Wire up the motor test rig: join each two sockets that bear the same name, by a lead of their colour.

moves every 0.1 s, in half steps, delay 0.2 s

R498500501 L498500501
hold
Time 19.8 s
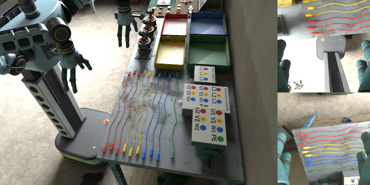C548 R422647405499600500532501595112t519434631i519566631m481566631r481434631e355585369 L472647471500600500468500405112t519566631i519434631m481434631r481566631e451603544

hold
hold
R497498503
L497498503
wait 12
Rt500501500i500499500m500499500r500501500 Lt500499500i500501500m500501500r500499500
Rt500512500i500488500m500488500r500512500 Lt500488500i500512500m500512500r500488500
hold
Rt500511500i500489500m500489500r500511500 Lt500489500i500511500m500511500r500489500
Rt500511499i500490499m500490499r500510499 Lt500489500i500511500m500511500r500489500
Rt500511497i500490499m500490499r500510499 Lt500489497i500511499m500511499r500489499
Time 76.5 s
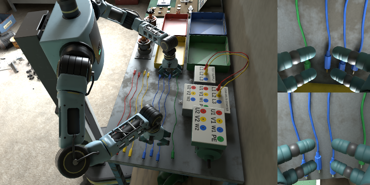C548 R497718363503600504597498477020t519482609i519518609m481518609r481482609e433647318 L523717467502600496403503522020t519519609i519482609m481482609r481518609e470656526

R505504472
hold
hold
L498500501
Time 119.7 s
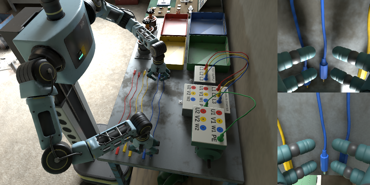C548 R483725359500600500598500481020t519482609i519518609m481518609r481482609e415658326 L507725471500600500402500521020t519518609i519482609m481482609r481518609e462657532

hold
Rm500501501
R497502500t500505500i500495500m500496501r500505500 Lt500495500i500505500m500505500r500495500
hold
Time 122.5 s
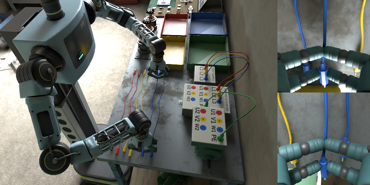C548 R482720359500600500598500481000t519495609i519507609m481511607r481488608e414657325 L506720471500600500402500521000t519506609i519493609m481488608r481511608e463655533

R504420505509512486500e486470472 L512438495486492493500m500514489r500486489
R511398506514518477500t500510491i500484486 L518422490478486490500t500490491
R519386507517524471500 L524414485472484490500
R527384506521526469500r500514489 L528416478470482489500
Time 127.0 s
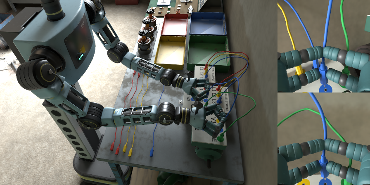C548 R561667355598501479479505402000t519495609i519507609m481511607r481489608e432675377 L564695413585503447447508416000t519505609i519494609m481489608r481511608e453676481

R497514503 L497514500
R497510500 L497510500
R497506500 L498506501
hold
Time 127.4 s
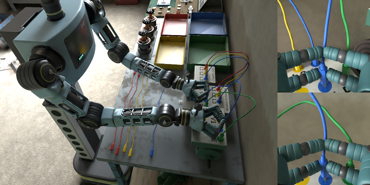C548 R561670355598502479479505402000t519495609i519507609m481511607r481489608e431675378 L564698412585503447447508416000t519505609i519494609m481489608r481511608e454676480

hold
hold
L498502501
R500502500t500511490i500482483m500485487r500516486 L498504501t500488489i500518483m500516486r500484486
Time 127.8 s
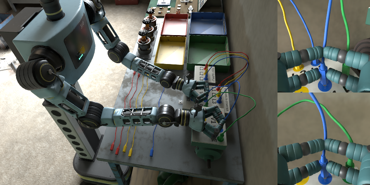C548 R561670355598502479479505402000t519495609i519507609m481511607r481489608e431675378 L564698412585503447447508416000t519505609i519494609m481489608r481511608e454676480

R500506500t500516483i500476472m500478477r500523475 L498508501t500483483i500523473m500522476r500478476
R500512500t500517482i500475470m500477475r500524473 L500514500t500482481i500524470m500524474r500476473
R500516500i500475469 L500516500m500523474
R501520502r500522475 L500520500t500484483i500523473m500521478r500479478
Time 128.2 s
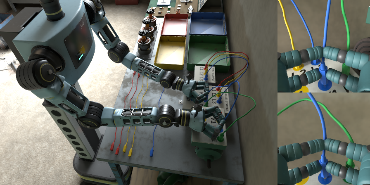C548 R561671355598502479479505402000t519495609i519507609m481510607r481491607e432675378 L564699412585503447447508416000t519505609i519494609m481490607r481510607e454675480

R503524500t500517481r500522474 L502524499t500485485i500522476m500519481r500480481
R503526500 L503526500t500486486i500521478m500519483r500481482
R503520500 L503520500m500518483
Lt500487488i500519481m500516486r500484485
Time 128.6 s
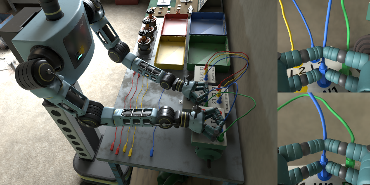C548 R561673355598501479479505402000t519495609i519507609m481510607r481491607e432675379 L564701412585503447447508415000t519505609i519494609m481490607r481510607e456675479

Lt500489490i500517484m500514488r500486488
Lt500490492i500514487m500512491r500488491
R504520499 Lt500492494i500512491m500509494r500491494
R504518499 Lt500494495i500509493m500506496r500494496
R504510499 L504510499t500496497i500506495m500504498r500497498
R504502499t500517482r500522475 L504502499t500497498i500505497m500502500r500498499
Rt500511488i500481479m500482483r500517483 L504500499t500501499i500501498m500500501r500500499
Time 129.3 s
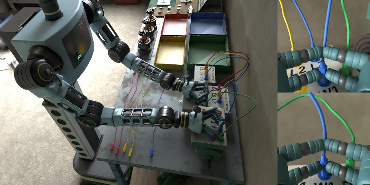C548 R561673355598501479479505402000t519495609i519507609m481510607r481491607e432675379 L564701412585503447447508416000t519505609i519493609m481489607r481510607e456674479

Rt500498496i500496493m500495495r500504495 Lt500507499i500494499m500496501r500504501
R503502500t500488500i500510499m500506501r500493501 Lt500511500i500490500m500493502r500506502
Rt500487501i500512500m500508502r500491502 Lt500510500i500489500m500493502r500506502
Rt500488503i500513502m500509503r500491503 Li500493500m500495501r500505501
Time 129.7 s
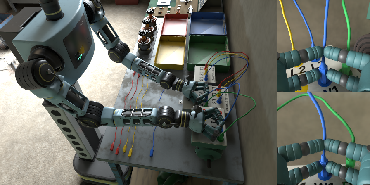C548 R561673355598502479479505402000t519494608i519506609m481510607r481490607e432675379 L564701413585504447447508416000t519508609i519492609m481488608r481512607e455675479

R498496501t500495501i500506501 Lm500498500r500502500
Rt500499501i500502501r500498501 Lt500501500
R494496500t500501500r500501500 L493496501
R487494501 L487494506
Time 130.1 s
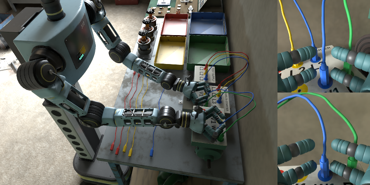C548 R561673355598502479479505402021t519481609i519518609m481518608r481481609e432675379 L565701412585503447447507415019t519518609i519482609m481482609r481518609e455675479

R474490504 L479490513
R453482510497498503500m500499500e456516480 L472484522504502502500
R434476515494494508500e439520458 L464480529508504503500
R425476515490488519500m500498500e433516423 L462480533518506508500
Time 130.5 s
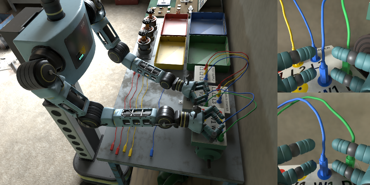C548 R560673355598502479479505402021t519482609i519518609m481520609r481482609e430676379 L563700413585503447447508416020t519518609i519482609m481482609r481518609e453676480

R427482516488484529500e440506398 L461484534525508513500
R430492514486480536500 L459488536530508516500
R431500512486478539500 L456494538533508519500e495500576
R430506511485476540500 L453496541533508519500e500494579
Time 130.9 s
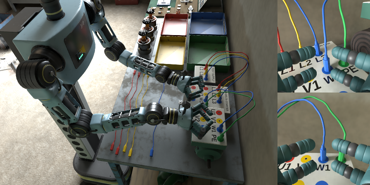C548 R548669358598510484484499401020t519482609i519518609m481518609r481482609e419679368 L557697418583512445444512418020t519518609i519482609m481482609r481518609e448679489

R427508511485474540500 L452498545533510519500
R424514508485474540500 L449502548533512519500
R426518506486474539500 L444504549531514521500
R426522504485472537500 L444506552531514521500
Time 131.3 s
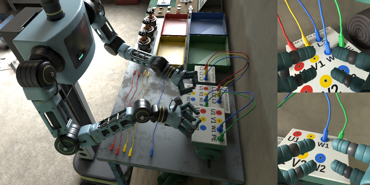C548 R535670360594534496501486401020t519482609i519518609m481518609r481482609e411674346 L548697426577534446437522425020t519518609i519482609m481482609r481518609e447677506

R426524504486472536500 L444508552531516521500
R426528504486470536500e472448429 L444512554530518519500
R428532502486470536500 L442514556528522520500
R428536499485468534500 L442516556528524520500
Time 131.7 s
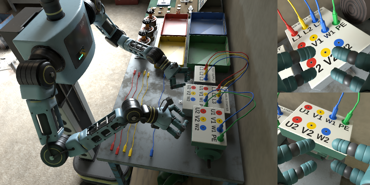C548 R522675361584553506520480404020t519482609i519518609m481518609r481482609e405667334 L538699434567553448429527435020t519518609i519482609m481482609r481518609e448673520

R428538499485468534500 L442516556531524521500
R429540501485466532500 L442516556531524521500
R431542500484466530500 L442518556530526519500
R432544498484466530500 L442520556530526519500
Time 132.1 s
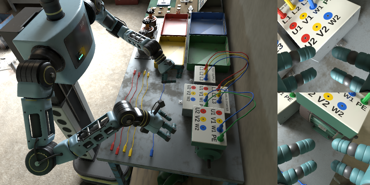C548 R509681361570570515541477412020t519482609i519518609m481518609r481482609e401658325 L527702444553569451418528450020t519518609i519482609m481482609r481518609e449665531

R433546500483466529500 L444520554530528519500e514452543
R435546501483464529500 L444520552530526519500e516456537
R435548501481464527500 L447522552529526517500
R438548502481464527500 L447522549530526516500
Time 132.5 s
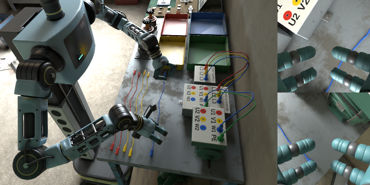C548 R499688361556581519559477423020t519482609i519518609m481518609r481482609e398653321 L518705452539581456409526467020t519518609i519482609m481482609r481518609e450659537

R439550503481466527500 L449522548530526516500
R442550503481466527500 L450522546530526516500
R444552503480466526500 L453524544530526516500
R447552504478468527500 L455524540530524516500
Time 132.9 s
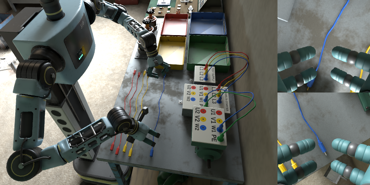C548 R487698361536591519579480442020t519482609i519518609m481518609r481482609e398648318 L507710461523592468403520488020t519518609i519482609m481482609r481518609e452652543

R449552505478468527500 L455524537530524516500
R453550507478468527500 L458522534532522515500
R456550507478468527500 L461522531530520513500
R461546507480472526500 L467520526527518513500
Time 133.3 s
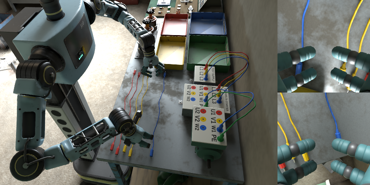C548 R478707361521597513590486458020t519482609i519518609m481518609r481482609e400650318 L500714468511597480401512503020t519518609i519482609m481482609r481518609e453651543

R467540508481476524500 L473518521523516511500
R471534507488484516500 L476514515517510507500
R476528505 L481510511
R484518503 L485506508504502502500
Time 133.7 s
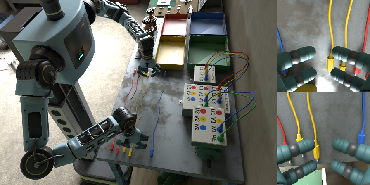C548 R470716362502600502597498478020t519482609i519518609m481518609r481482609e404655322 L493718473501600497401502517020t519518609i519482609m481482609r481518609e455653541

R491508502498500501500
R496502501
L500500500
hold
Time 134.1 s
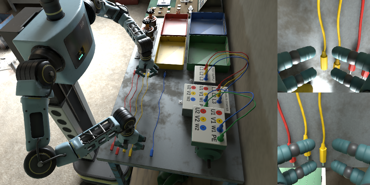C548 R468719363500600500598500480020t519482609i519518609m481518609r481482609e404655322 L491719474500600500402500518020t519518609i519482609m481482609r481518609e455653541

R498500501 L500502500
R498512501 L500514500500496500500
R500526500502502499500 L500528500500494500500
R500534500 L502534499
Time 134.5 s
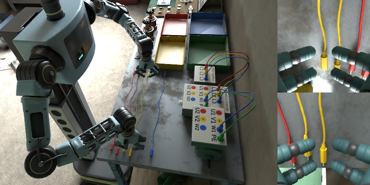C548 R468719363500600500598500480020t519482609i519518609m481518609r481482609e404655322 L491719474500600500402500518020t519518609i519482609m481482609r481518609e455653541

R502534499 L502532499
R503528500 L503528500
R504524499 L503524500
R503514500 L503516500
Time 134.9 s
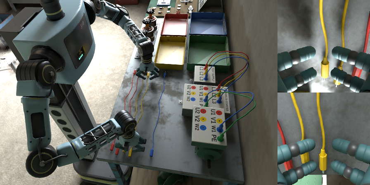C548 R468724363500600500598500479020t519482609i519518609m481518609r481482609e404657324 L491724474500600500401500516020t519518609i519482609m481482609r481518609e454655539

hold
hold
Rt500505500i500495500m500495500r500504501 Lt500495500i500504500m500505500r500495500
hold
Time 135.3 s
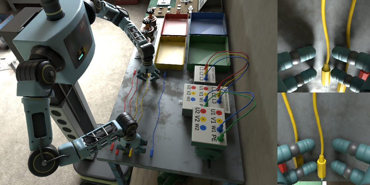C548 R469727362500600500598500479020t519482609i519518609m481518609r481483608e404658325 L492727474500600500401500516019t519518609i519482609m481482609r481518609e454656538

Rt500505500i500495500m500495500r500504501 Li500504501
Rt500505500i500495500m500495500r500504501 Lt500496501i500504501m500504501r500496501
Rt500505500i500495500m500499500r500499502 Lt500496501i500504501m500499501r500501501
Rt500505500i500495500m500500499r500498501 Lt500496500i500504500
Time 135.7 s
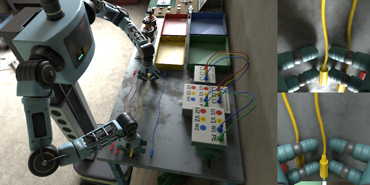C548 R469727362500600500598500479010t519487609i519513609m481514610r481487608e404658325 L492727474500600500401500516010t519513608i519486608m481486609r481514609e454656538

Rt500505500i500495500 Lt500495500i500505500m500499500
Rt500505500i500495500 Lt500495500i500505500r500501500
Rt500501499i500499499m500498499r500501500 Lt500495500i500505500
Rt500503497i500495496m500493497r500505498 Lt500495500i500505500
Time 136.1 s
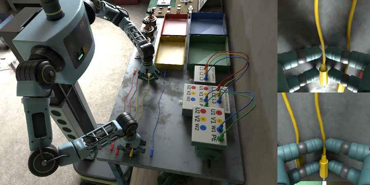C548 R469727362500600500598500479000t519492609i519508609m481514609r481487608e404658325 L492727474500600500401500516002t519508609i519490609m481486609r481514609e454656538

Rt500505495i500492493m500490494r500509496 L498502501500500500500t500499499i500502499m500502499r500498499
Rt500506495i500490493m500489493r500510495 Lt500496497i500506496m500507497r500493497
Lt500494495i500510493m500510494r500490494
Rt500505496 Lt500493495i500510493m500510494r500490494
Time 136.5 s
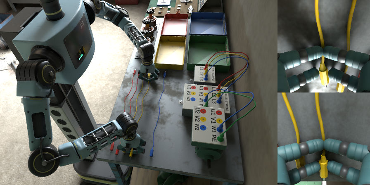C548 R469727362500600500598500479000t519494608i519507609m481511609r481488607e404658325 L492727474500600500401500516000t519506610i519492610m481486609r481514609e454656539

Lt500494495i500510493
R497494500 L498494501
R497484500 L498484501
R499466498 L498466501
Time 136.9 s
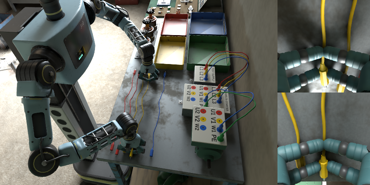C548 R469727362500600500598500479000t519494608i519507609m481511608r481488607e404658325 L492727474500600500401500516000t519506609i519493609m481488608r481512608e454656539

R497454500 L498452501
R498460501 L497460500
hold
hold
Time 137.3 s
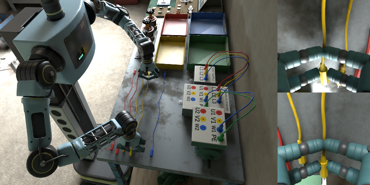C548 R469723362500600500598500479000t519494608i519507609m481511609r481488608e404657323 L492723474500600500401500516000t519506609i519493609m481488608r481512608e454655540

hold
hold
R500476500502502499500t500506495i500490491m500489492r500510493 L505482496496498498500t500493494i500511491m500510492r500490493
R506450500503506495500t500508493i500487488m500486489r500514490 L515464490492496497500t500491492i500514488m500514489r500487490
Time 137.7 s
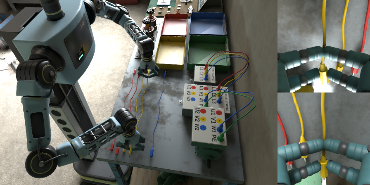C548 R469720362500600500598500479000t519494608i519507609m481511609r481488608e404656323 L492720474500600500401500516000t519506609i519493609m481488608r481512608e455654540

R514418501510514484500t500509493i500486488 L527442479481490490500
R524396503516522476500m500485488 L537428473473484487500t500491492i500514488
R535384504518526469500 L545420466466480485500r500487490
R542382506519528467500 L549418462464478483500
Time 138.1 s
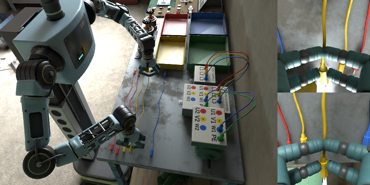C548 R470713363504600503597497475000t519494608i519507609m481511608r481489608e404654321 L495715472502600495401503513000t519505608i519494608m481488608r481511608e455652541

R551386506519528467500 L554422458466478485500
R559390507521530466500 L558426457467478486500
R565396507519530467500 L560432456467480486500
R568400507518532466500 L560436456467480486500
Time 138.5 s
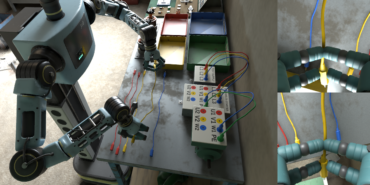C548 R479690364526596512588482457000t519494608i519506609m481511608r481489608e401646316 L505700465515596475401515497000t519505608i519494608m481489608r481511608e456649543

R569406506518532466500 L558440457470480487500
R570412508518532466500 L558444457471480488500
R573420508516532467500 L557450456471480488500
R573424508516532467500 L558454454471480488500
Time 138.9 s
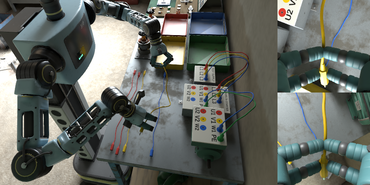C548 R490675365544589515576473441000t519494608i519506609m481511608r481489608e404647317 L515690458524589461403519484000t519505608i519494608m481489608r481511608e457651541

R576430508515534466500 L558456454473480487500
R576434508515534466500 L558460457473480487500
R576440508515534466500 L557464458474482486500
R576444508515532466500 L557468458474482486500
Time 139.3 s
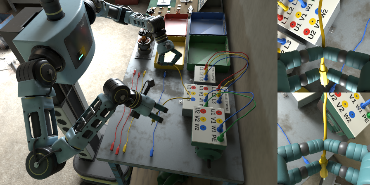C548 R505660366565575513554466423000t519494608i519506609m481511608r481489608e414654322 L527680449537578450408522467000t519505608i519494608m481489608r481511608e461656534

R579450508514532464500 L557472456473480484500t500491493e511524461
R580454507514532464500 L557476456473480484500
R583460507514530464500e549522544 L557482456471480483500
R585464506515528463500 L557488456470480481500
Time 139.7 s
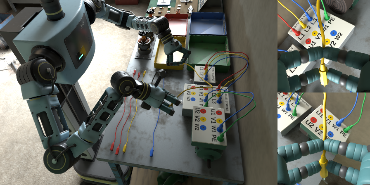C548 R518651367578562506534465413000t519494608i519506609m481511608r481489608e421657327 L536675442547568444414523455000t519505608i519494608m481489608r481511608e463659529

R586474504517526461500 L558494454467480478500
R586482504518524460500 L558500454466478476500
R586494502518520460500 L557510456465478475500
R585506500521518460500 L554518458465478475500
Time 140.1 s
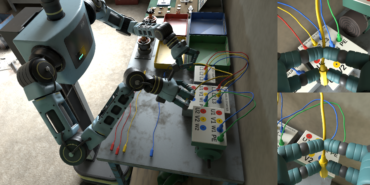C548 R535644368591542495509471405000t519494608i519506609m481511608r481489608e431663338 L549672433562550439423522440000t519505608i519494608m481489608r481511608e463666518

R580522497523516459500e511530562 L549530462466478474500
R573534495524514460500 L545540466465478472500
R566550493524516460500 L536550471464480473500
R556562491524518463500 L529560475466480476500
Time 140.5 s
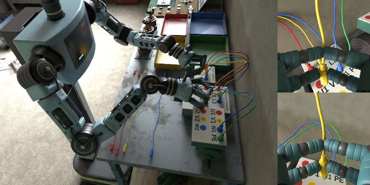C548 R551645368597521489493484402000t519494608i519506609m481511608r481489608e434668349 L559675426576527440435519426000t519505608i519494608m481489608r481511608e458673505

R544574493517516471500 L520566483473484481500
R532578494511514479500 L514566488481488487500
R520568496506508489500 L506554495
R510554496 L502540499
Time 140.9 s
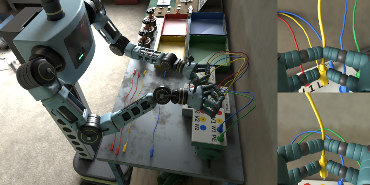C548 R560653366598505482483499402000t519494608i519506608m481511608r481489608e434672362 L565683423583507445444512418000t519505608i519494608m481489608r481511608e454676494

R502532499 L500522500
hold
R497502500
hold
